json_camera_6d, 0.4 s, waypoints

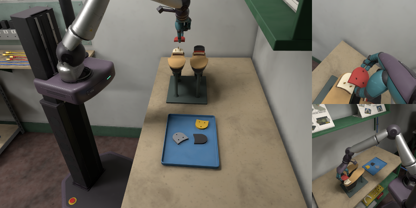R 127 -352 1279, 6 80 60, 14 -60 78, 54, tips 15 11 125, 24 80 126, 6 79 125, -10 42 61, -22 40 55. Base. Camera 1576, -6 -80 -60
{"arm": {"position": [0.127, -0.352, 1.279], "rotation": [-0.988, -0.036, 0.153, 0.143, -0.604, 0.784], "gripper": 0.054, "thumb": [0.015, 0.011, 0.125], "index": [0.024, 0.080, 0.126], "middle": [0.006, 0.079, 0.125], "ring": [-0.010, 0.042, 0.061], "little": [-0.022, 0.040, 0.055]}, "base": [0.000, 0.000, 0.000]}

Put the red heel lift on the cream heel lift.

{"arm": {"position": [0.122, -0.336, 1.286], "rotation": [-0.989, -0.032, 0.145, 0.135, -0.604, 0.785], "gripper": 0.039, "thumb": [0.015, 0.015, 0.124], "index": [0.023, 0.077, 0.125], "middle": [0.006, 0.076, 0.125], "ring": [-0.010, 0.042, 0.061], "little": [-0.021, 0.040, 0.055]}, "base": [0.000, 0.000, 0.000]}
